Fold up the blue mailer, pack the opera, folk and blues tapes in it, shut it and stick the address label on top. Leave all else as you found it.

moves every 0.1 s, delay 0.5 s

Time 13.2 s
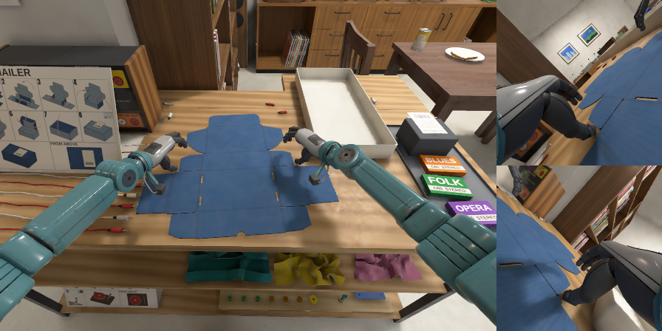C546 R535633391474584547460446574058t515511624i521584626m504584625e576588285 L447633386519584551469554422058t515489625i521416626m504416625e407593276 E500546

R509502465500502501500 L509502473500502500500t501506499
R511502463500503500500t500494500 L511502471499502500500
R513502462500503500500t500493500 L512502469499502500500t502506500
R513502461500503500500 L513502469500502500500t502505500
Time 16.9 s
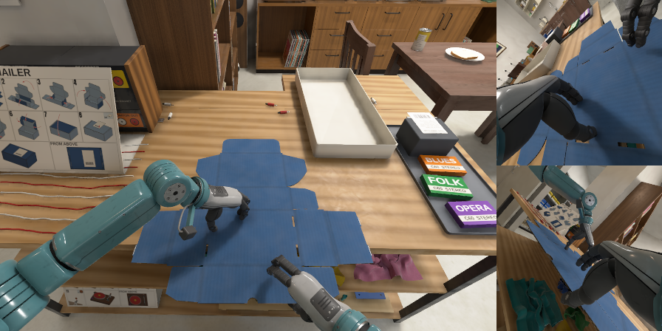C546 R516634293467583544451445567066t515503624i521584626m504584625e587607200 L487637331500600501413501452060t516492624i521418625m504416625e412597274 E500546

R494500541483507490500t500511500e487496581 Lt500497500i499503500m500501500
R495507540484507491500t500511500e491488570 Lt500492499i499507500m500503500
R495509536486508493500t500511500e495484559 Lt501485499i499511500m501505500
R497491523491511496500e500483548 Lt501480498i499514500m501506500
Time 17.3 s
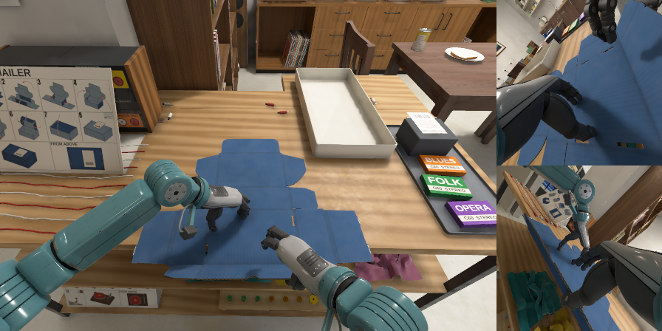C546 R514624302480593532451463579065t515504624i521584626m504584625e574615214 L487637331499600501413500452062t515492625i522414625m504416625e412597275 E500546

R500472508497515499500t500509500e505482539 Lt501483499i500511500m501504500
R501488492500517500500e508491515 Lt501489499i500507500m500501500
R501518482500517500500t500501500e505505488 Lt501497500i500503500m500498500
R500537485500511500500t500494500e505511476 Lt500501500i500502500m500497500
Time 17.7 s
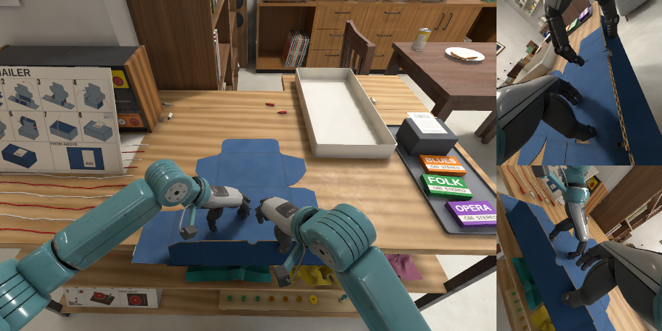C546 R512625319497600505457494590061t515508624i521584626m504584625e568613253 L488637331499600501412500452062t515492624i521413625m503416625e412597274 E500546

R500543494500504500500t500493500 Lt500502500i500501500m500497500
R500536500t500494500 Lt500504500i501500500
R500525500 Li500499500m500498500
R500513501 Lt500504501
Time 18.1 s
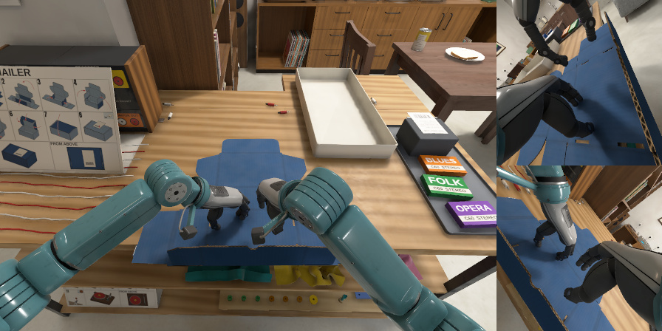C546 R511621319500600500478500597052t515517624i521584626m504584625e570610259 L488637331500600501412500452048t515483624i521418625m504421625e412597274 E500546

R500507500 Lt500505501i500498500
Rm500501500
hold
L497509499t500506501
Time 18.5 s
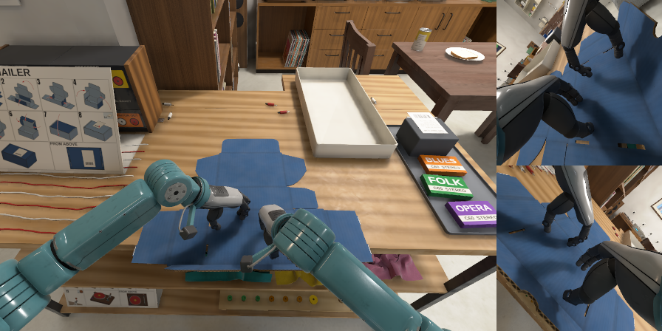C546 R511635316500600500484500599058t515511624i521584626m504584625e571613253 L488637331500600501412501452050t515484623i521419625m504418625e412597274 E500546

L495491499
Rt501500501 L493470500498498499500
L487460508492489493500
L480467515485480489500t501502500i500499501m500499501
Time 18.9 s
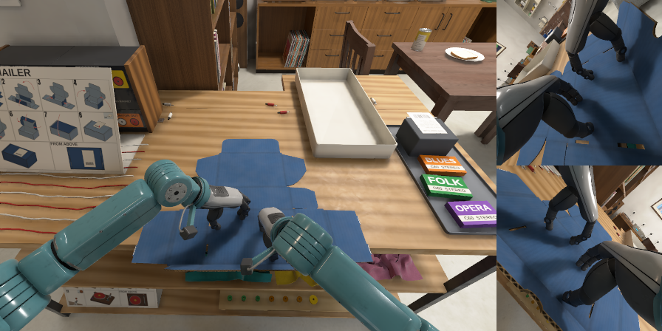C546 R511637317500600501484499599059t515509624i521584626m504584625e572613252 L488637331500600501412500452051t515484624i521418625m504417625e412597275 E500546

Rt502500500i501502499 L475479519481475486500
Rm500502500 L475486519479473485500i500499500
R501507498502500499500m500502501 L475490518479473485500t500501500
R501506498505500500500i500501500 L475491517480473485500
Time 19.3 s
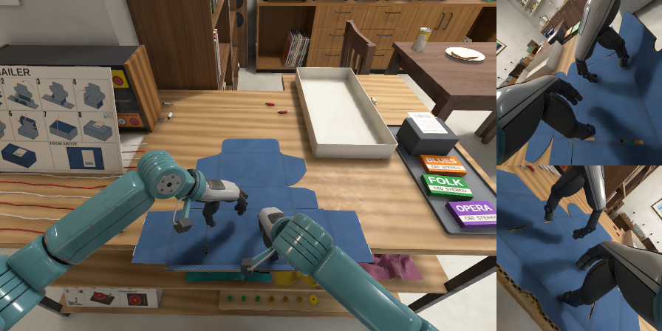C546 R511637317499600501484499599060t514509624i521583626m504584625e572613252 L486629331501600498414500449057t515489624i521417625m504416625e411595275 E500546

R501506497508500500500 L474492516480473485500
R500506496510500499500t502501500i500499500 L475492516480474486500
R501507496512501499500i500499501 L475491517480474486500
R501507497513501500500 L475492516479473485500
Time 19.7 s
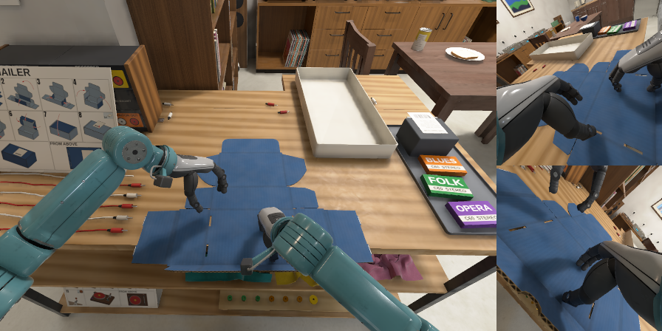C546 R511637317500600502484498599061t515509624i522585625m504584625e572613251 L475619338531591472443494418060t515490624i521416625m504415626e406593275 E500546

R501507497513500500500 L475492515479473485500
R501507497513500499500t503501501 L476492514480473486500
R501507498511500499500m499503501 L476492514480473486500
R501507499508500500500 L477493514480473485500
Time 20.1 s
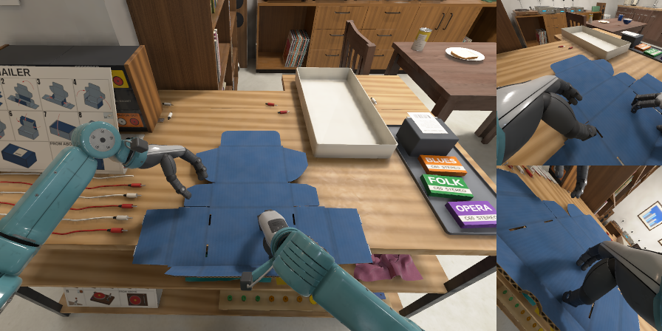C546 R511637316500599517485483597061t515509624i522585625m504584625e574614246 L465614345562571466475476406060t515491625i521416625m504415626e404593274 E500546

R501507500505500500500e505499495 L479496515479474485500
R501507501503501500500e503499499 L482499517479474485500
R501506502502501500500e501500499 L489506521480473486500
L495514524480473486500
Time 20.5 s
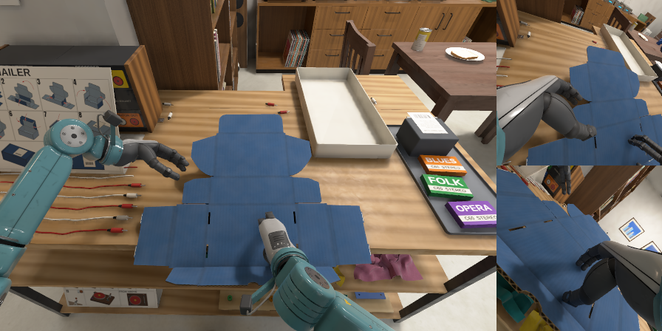C546 R511637315501594535484465592060t515509625i521585626m504584625e577615239 L456609352587545478505449414060t515491625i521416625m504415626e401593271 E500546

Rt504500500 L499519527479473485500
L503521527480474486500
L514515519487483491500
L525507508
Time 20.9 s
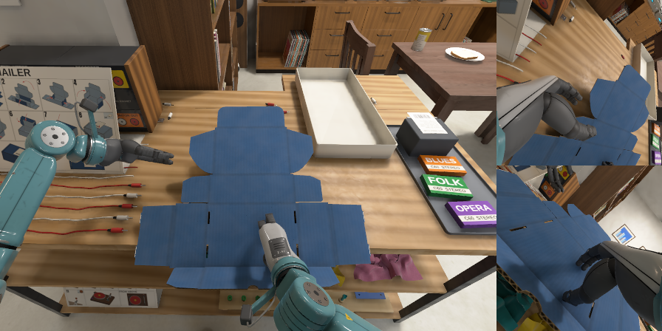C546 R511637315501591541484460590060t514510625i521585626m504585625e579615238 L449607359597523502519425436060t515491625i521416625m504415626e401593271 E500546

L530502502
L531501500
R501506504496501500500 L531501500
R501506505492501500500 L529500501
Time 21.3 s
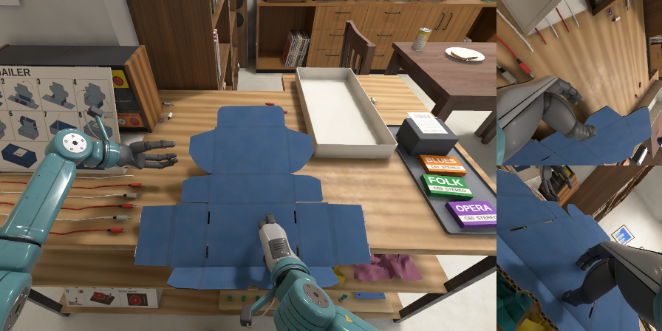C546 R511637315501591541484460590060t514510625i521585626m504585625e579615238 L449614371594509534520407469060t515491625i521416625m504415626e408595273 E500546

R501506505488501500500t505500500m500502501 L519501501
R501506506485500500500t505500500
R501507506483500500500
R501507505483501500500 L500500501
